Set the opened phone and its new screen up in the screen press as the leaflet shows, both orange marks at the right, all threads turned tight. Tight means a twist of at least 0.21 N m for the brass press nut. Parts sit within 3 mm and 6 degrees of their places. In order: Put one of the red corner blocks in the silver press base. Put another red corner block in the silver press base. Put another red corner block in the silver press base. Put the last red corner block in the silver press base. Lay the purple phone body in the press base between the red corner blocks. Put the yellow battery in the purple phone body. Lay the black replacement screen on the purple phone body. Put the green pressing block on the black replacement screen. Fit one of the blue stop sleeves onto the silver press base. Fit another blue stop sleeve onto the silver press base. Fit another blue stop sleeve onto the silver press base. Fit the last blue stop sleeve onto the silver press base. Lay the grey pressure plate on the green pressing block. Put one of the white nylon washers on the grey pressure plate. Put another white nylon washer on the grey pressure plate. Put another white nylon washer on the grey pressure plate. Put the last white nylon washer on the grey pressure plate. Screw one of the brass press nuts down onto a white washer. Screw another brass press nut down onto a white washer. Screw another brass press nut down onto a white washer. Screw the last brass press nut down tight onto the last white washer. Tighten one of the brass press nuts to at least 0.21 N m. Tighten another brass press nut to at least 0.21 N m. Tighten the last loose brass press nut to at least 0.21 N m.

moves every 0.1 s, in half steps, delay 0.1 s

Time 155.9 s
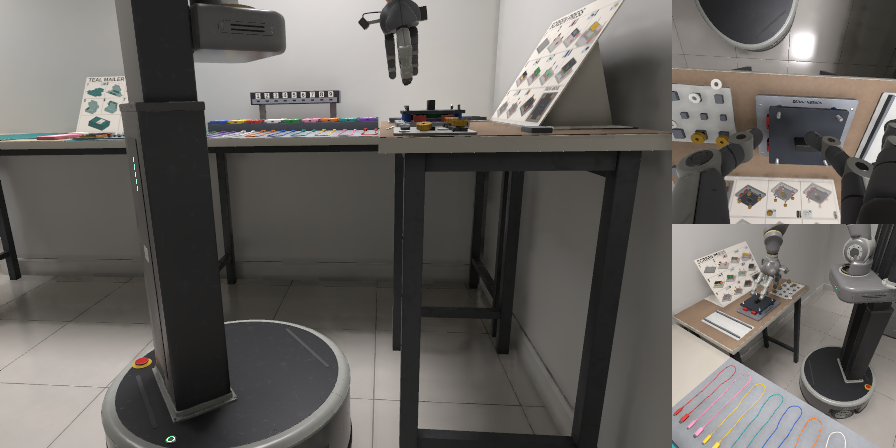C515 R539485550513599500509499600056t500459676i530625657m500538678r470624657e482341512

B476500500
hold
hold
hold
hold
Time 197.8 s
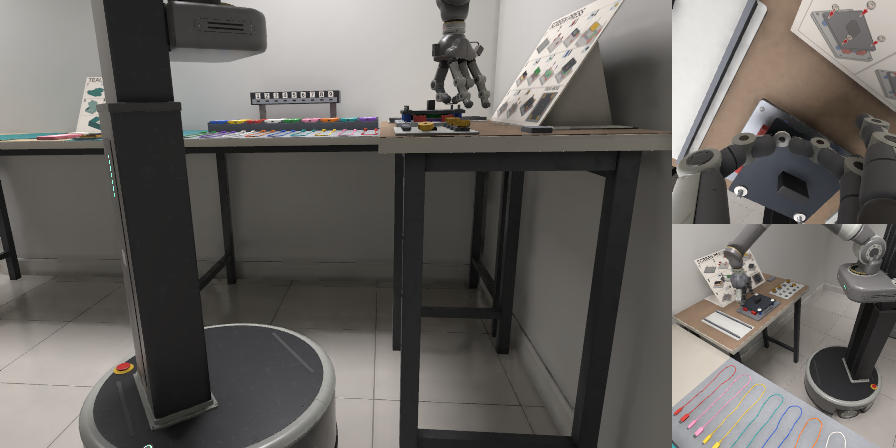C515 R577503575501600500542500409014t500478658i530600674m500515660r470605672e501376547

R500508500
R500510500
R500510500
R500506500
R500502500
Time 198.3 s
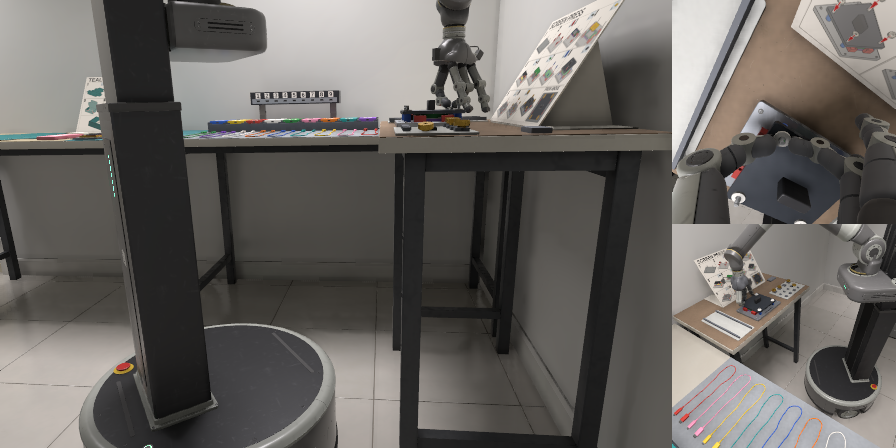C515 R577506575501600500542500409014t500478658i530600674m500515660r470605672e502377548

hold
hold
Rt500502499m500497499r500503498
R500498500t500499500m500499500r500501500
R500496500t500498500m500502500
R500492500t500497500m500503500
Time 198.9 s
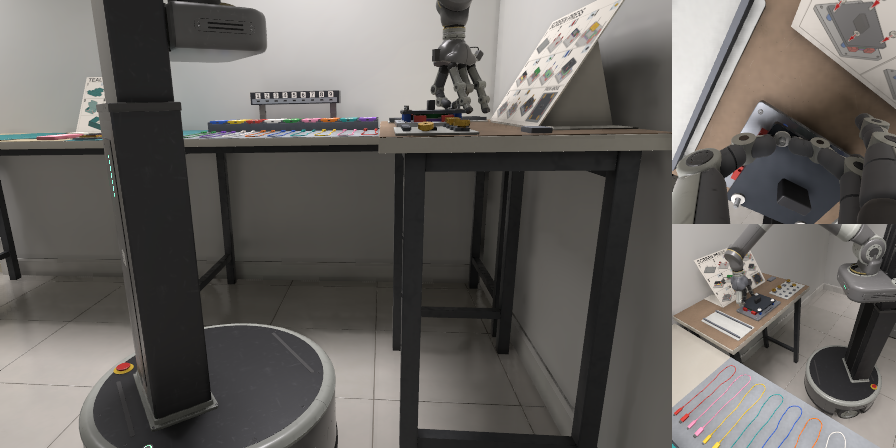C515 R577506575501600500542500409014t500478658i530600674m500515660r470605672e502377548

R500484500t500494500i500504498m500508500r500504498
R500476498i500514492m500508500r500511492
R498472498t500497500i500516490r500511492
R498474500i500515489r500506495
R500484500i500511491r500512490
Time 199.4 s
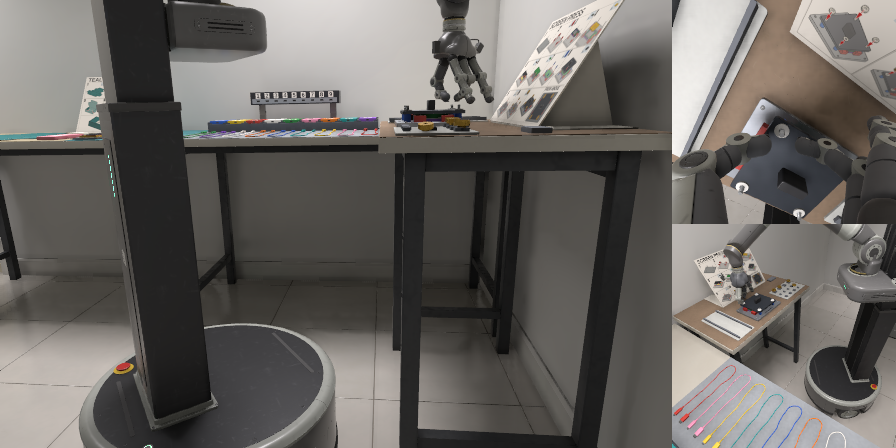C515 R576500575501600500542500409028t500473658i530614666m500524660r470613667e500374547

Ri500508493
Ri500505496r500510492
Rr500508493
R500500500m500501500r500504497
Rt500493507i500496503m500508506r500497502
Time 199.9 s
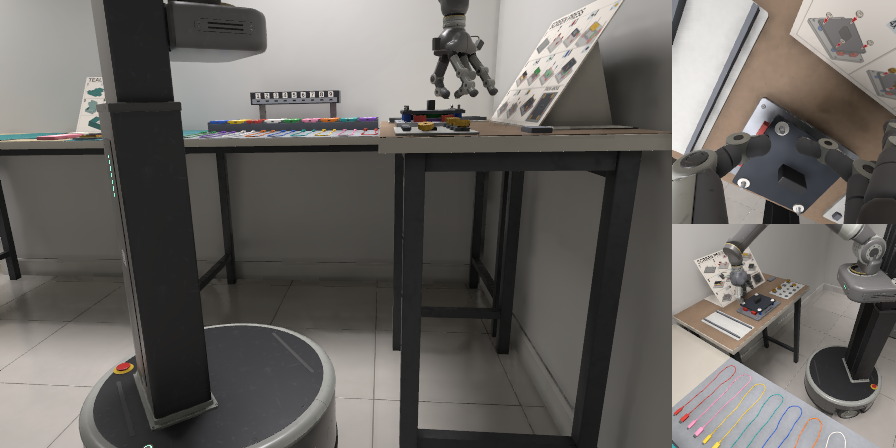C515 R576499575501600500542500409029t500472658i530624657m500525660r470623659e499373547

Rt500476517i500485511m500528517r500485510
Rt500453520i500474517m500550519r500475516
Rt500448512i500474516m500555510r500474515
Ri500480511r500481510
Rt500480498
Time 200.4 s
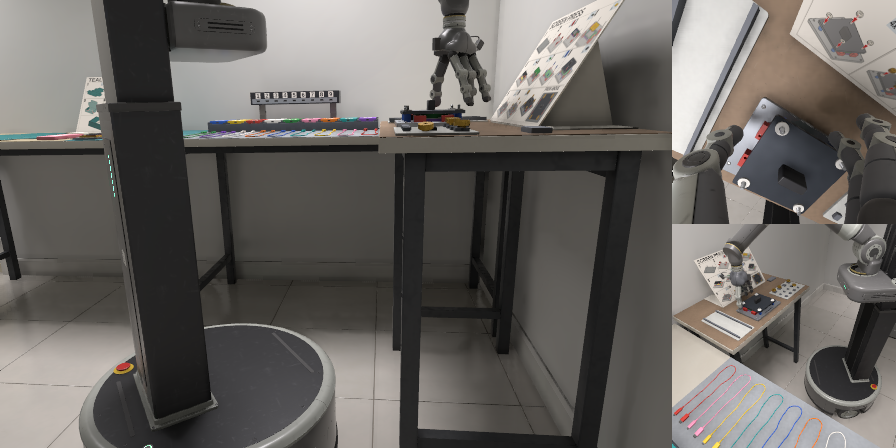C515 R577499575501600500542500409134t500424680i530598675m500581681r470597675e499373547

Rt500489497i500495502m500505498
hold
R500498500t500500498i500495500m500497499r500495500
R500490500t500510499i500488500m500488500r500488500
R500482498t500511499i500489500m500488500r500488500
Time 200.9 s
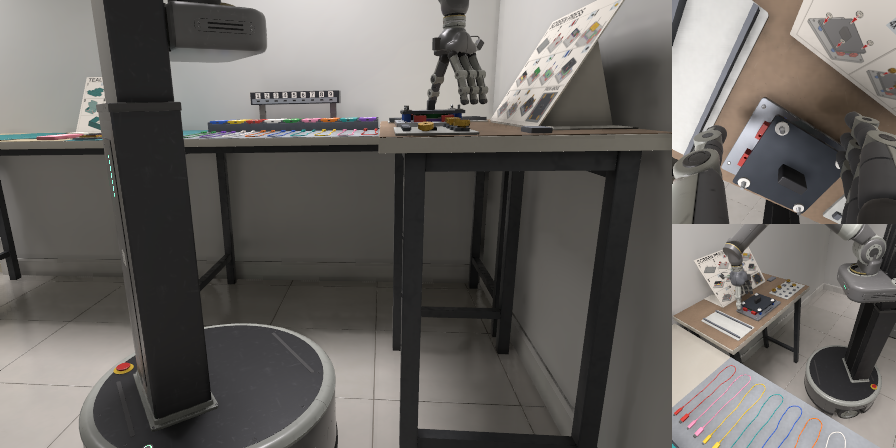C515 R576498575501600500542500409152t500411677i530587679m500587678r470587678e499373547

R497474488500494500500t500510499i500490499m500489499r500489499
R494470474500488500500t500508500i500490500m500489500r500489500
R491474455500482500500t500507500i500489500m500489500r500489500
R487484439500476500500t500506500i500488500m500488500r500488500
R486494429500472500500t500507500i500489500m500488500r500488500
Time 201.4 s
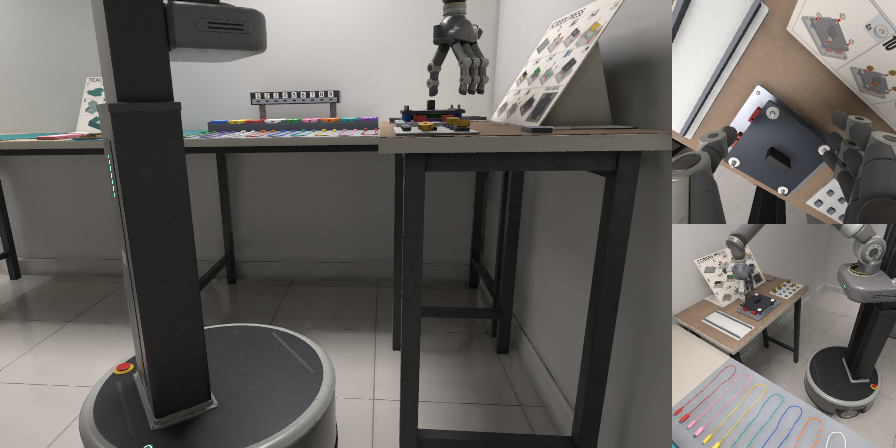C515 R575492568502600500552499415119t500425676i530569678m500568678r470568678e497368543

R484498427500470500500t500507500i500489500m500488500r500488500
R482498427500470502500t500508500i500489500m500488500r500488500
R482498427498472502500t500509500i500489500m500488500r500488500
R484500425498472500500t500510500i500488500m500488500r500488500
R484500427500470500500t500511500i500488500m500488500r500488500
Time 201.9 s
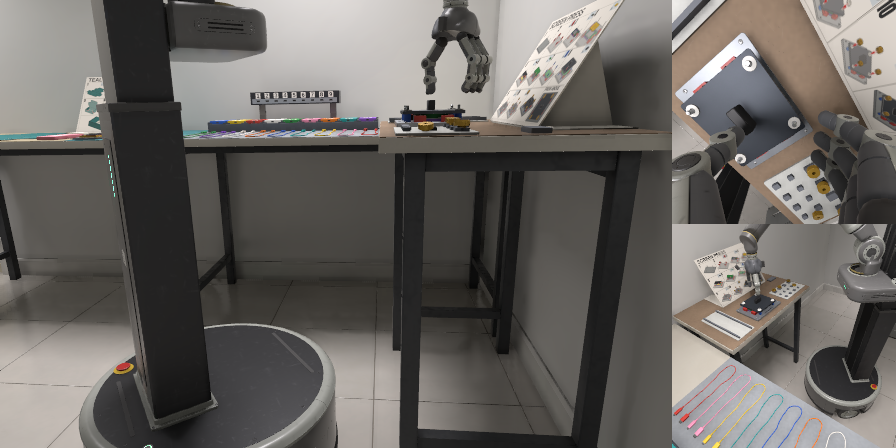C515 R570491547501600500574499433091t500435676i530552678m500549678r470549678e495360530

R484500425500470502500t500511500i500488500m500488500r500488500
R484500425500470502500t500511500i500488500m500488500r500488500
R484500427500470500500t500510500i500488500m500489500r500489500
R484500425498470500500t500511500i500494500m500495500r500495500
R482500425498470502500t500512500i500494500m500496500r500496500
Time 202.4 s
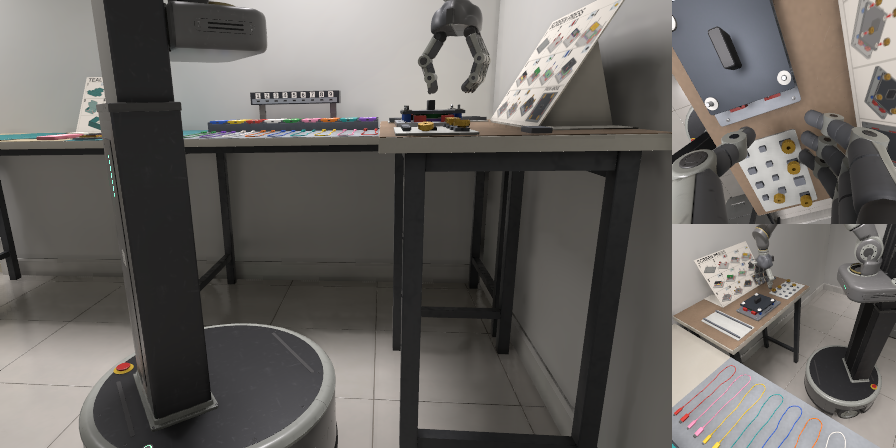C515 R566491526501600501591499458058t500450676i530534678m500532678r470532678e494355517

R484500425500472502500t500512500
R484502427500472500500t500513499
R484504431500472500500t500503499i500498500m500498500r500498500
R486510437498474500500t500504500i500500499m500499500r500499500
R487518445498478502500t500502500i500499500
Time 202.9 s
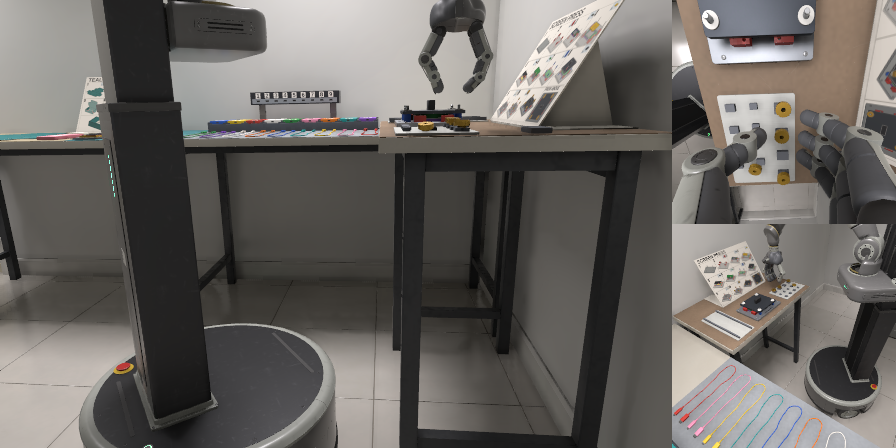C515 R562492506501600501599499485042t500464676i530529678m500529678r470529678e492352506

R492530463500486502500t500506499i500498499m500498499r500498499
R497536480500494500500t500501500i500500501m500501500r500501500
R498532494t500502500i500501500
R500522500
R498512500
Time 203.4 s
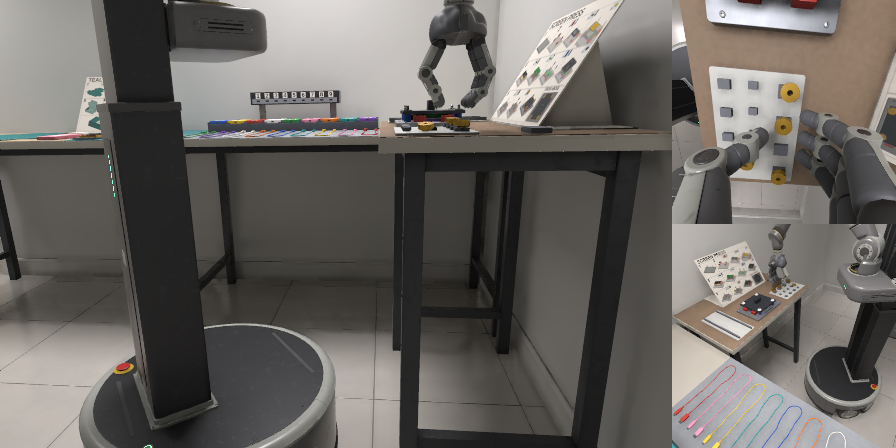C515 R560500499500600500600500494038t500467676i530529678m500529678r470529678e495355500

hold
hold
R500498500500498500500
hold
hold
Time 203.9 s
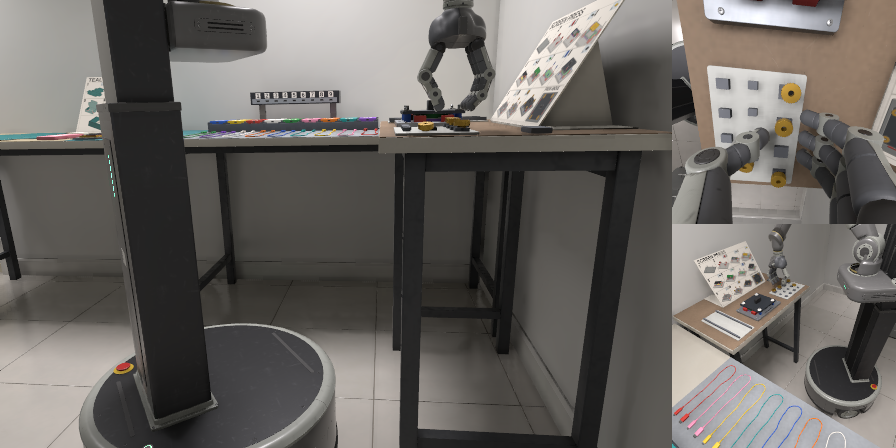C515 R560501499500600500600500495038t500468676i530529678m500529678r470529678e496356500

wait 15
R500516500500502500500
R502532500e518518493
R502538498
R500532498
R498518502
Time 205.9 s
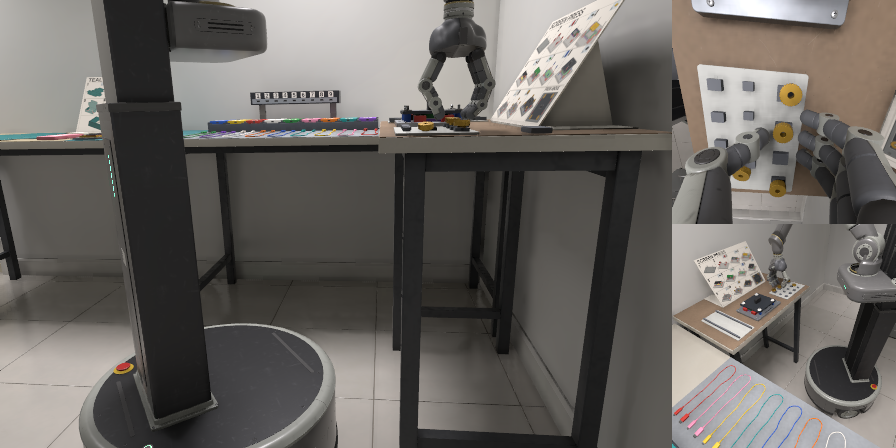C515 R560507499500600500600500494038t500468676i530529678m500529678r470529678e499359499

R500506502
hold
hold
Rt500508500i500492500m500492500r500492500
Rt500502500i500499500m500499500r500499500
Rt500506498i500497499m500497499r500497499
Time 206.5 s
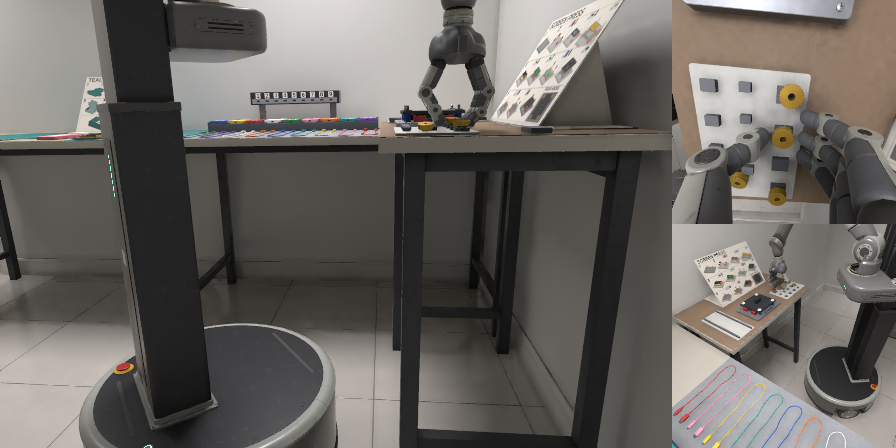C515 R560509499500600500600500494035t500470676i530528678m500528678r470528678e500361499

Rt500505500i500495500m500495500r500495500
Ri500496500m500496500r500496500
Rt500498501i500496501m500501501r500496501
Rt500501500i500501500m500499500r500501500
Rt500505498i500499499m500496499r500498499
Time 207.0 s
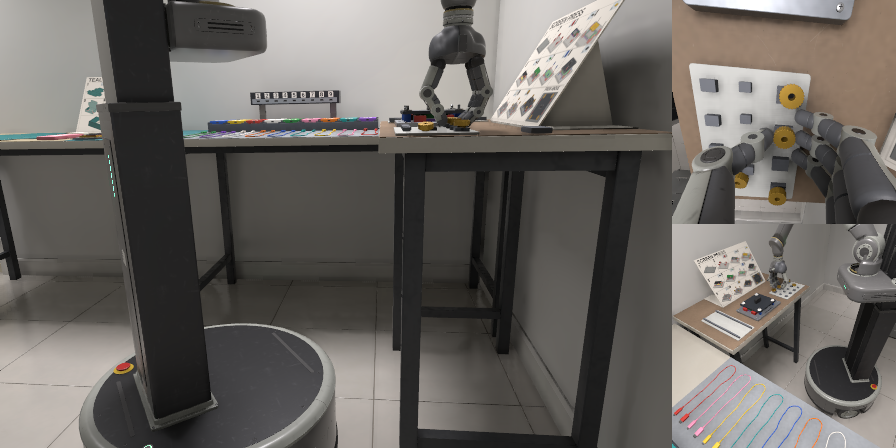C515 R560509499500600500600500494027t500474676i530522678m500525678r470522678e500361499

Rt500510496i500496498m500494498r500496498
Rt500512496i500495499m500493498r500495499
R500488500t500510497i500496499m500492497r500496499
R500466500t500508498m500490497
R493450520500482500500i500498500m500488497r500498500
